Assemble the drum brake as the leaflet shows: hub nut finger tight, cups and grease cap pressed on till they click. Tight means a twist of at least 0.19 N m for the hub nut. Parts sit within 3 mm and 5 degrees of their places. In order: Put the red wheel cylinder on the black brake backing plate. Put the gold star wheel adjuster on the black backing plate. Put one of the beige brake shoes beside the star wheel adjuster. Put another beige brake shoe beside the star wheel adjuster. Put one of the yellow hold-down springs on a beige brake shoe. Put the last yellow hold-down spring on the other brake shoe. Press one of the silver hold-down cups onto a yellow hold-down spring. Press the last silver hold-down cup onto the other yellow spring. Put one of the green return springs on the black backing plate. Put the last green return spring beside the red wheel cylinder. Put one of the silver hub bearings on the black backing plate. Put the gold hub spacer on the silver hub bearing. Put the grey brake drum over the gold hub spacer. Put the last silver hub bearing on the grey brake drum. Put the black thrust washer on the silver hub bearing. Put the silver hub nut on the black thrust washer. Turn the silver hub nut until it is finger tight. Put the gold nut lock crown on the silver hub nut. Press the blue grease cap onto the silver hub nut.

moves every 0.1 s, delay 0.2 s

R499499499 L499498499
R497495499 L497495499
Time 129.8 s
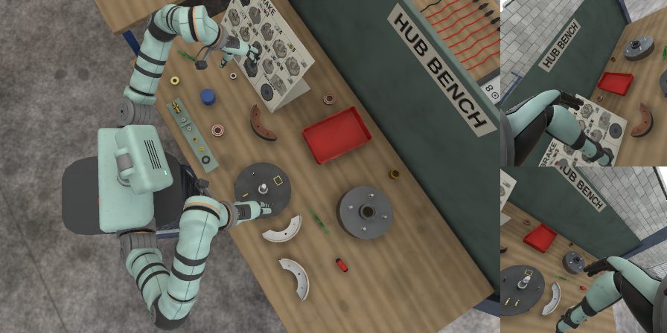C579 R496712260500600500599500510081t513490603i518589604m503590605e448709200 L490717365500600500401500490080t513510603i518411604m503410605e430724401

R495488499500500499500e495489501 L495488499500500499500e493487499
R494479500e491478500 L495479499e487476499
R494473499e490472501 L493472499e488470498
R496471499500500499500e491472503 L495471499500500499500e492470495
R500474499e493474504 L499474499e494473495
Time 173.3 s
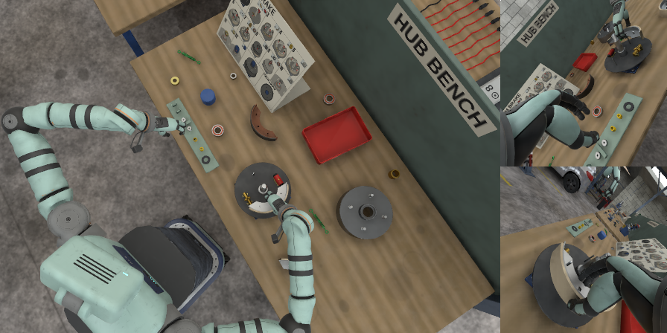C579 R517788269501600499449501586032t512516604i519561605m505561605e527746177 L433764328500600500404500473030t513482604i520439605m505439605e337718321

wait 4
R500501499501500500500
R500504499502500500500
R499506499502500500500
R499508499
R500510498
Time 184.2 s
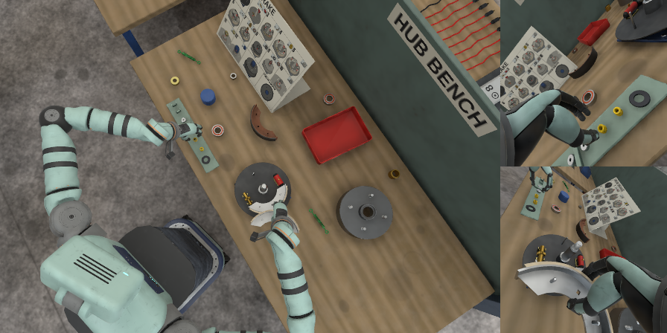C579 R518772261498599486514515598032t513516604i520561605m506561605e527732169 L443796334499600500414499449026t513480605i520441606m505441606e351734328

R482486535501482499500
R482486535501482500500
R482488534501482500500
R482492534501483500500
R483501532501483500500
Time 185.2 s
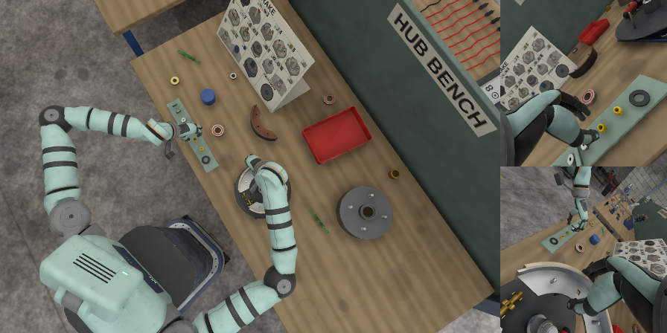C579 R500773297507599487453515587032t513516604i520561605m506561606e517738211 L443797334499600500414499449026t513480605i520441606m505441606e351734328

R500526499
R500517498
R499509498
R499503499
hold
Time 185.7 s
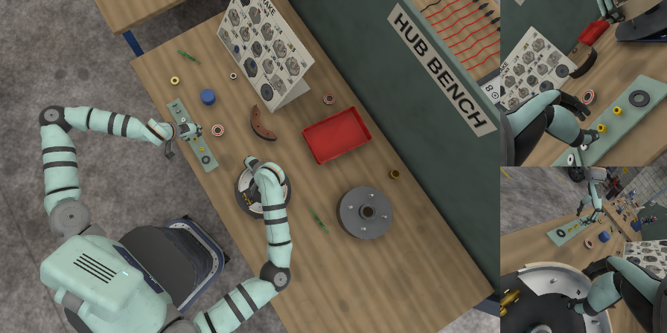C579 R499789299507599488450514585032t513516604i520561605m506561606e514748213 L443796334500600500414499449026t513480605i520441606m505441606e351734328

R500498498
hold
hold
Rt502511498m499494498
hold
hold
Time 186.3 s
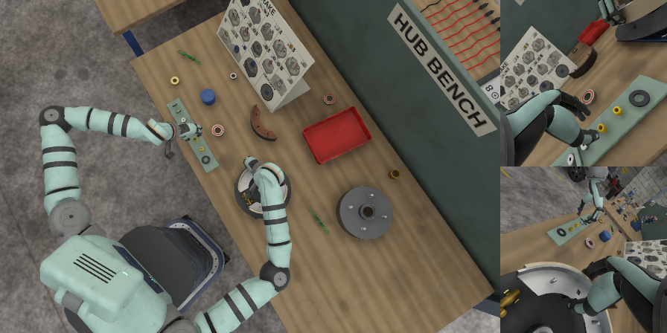C579 R499790299507599488450514585032t513516604i520561605m506561606e514749213 L443797334500600500414499449026t513480605i520441606m505441606e351734328

hold
R500497498
R501497497 L500498498
hold
hold
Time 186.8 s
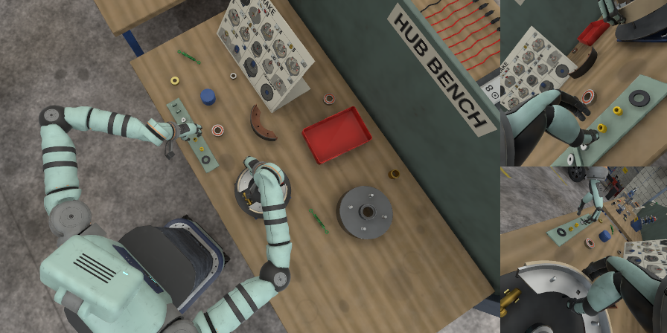C579 R499789299507599488450514585032t514516605i520561605m505561605e514749213 L443797334500600500414499449026t513480605i520441606m505441606e351734328

hold
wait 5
R499498499501499500500t499511498m500495499
R500500499501497500500
R500503499 L500498498
R500505499500499500500
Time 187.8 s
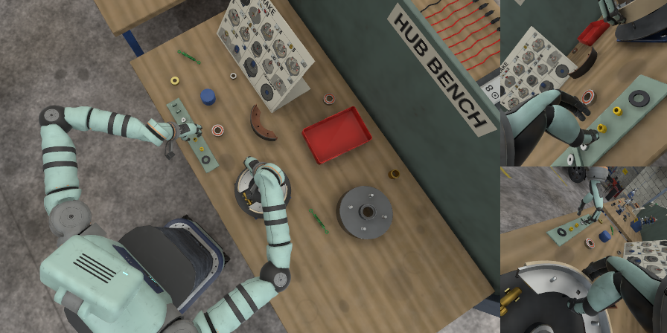C579 R500790299507599489449513585032t513516604i520561605m505561605e514749213 L443796334500600500414499449026t513480605i520441606m505441606e351734328

R499507499
R499508499
R499505499
hold
hold
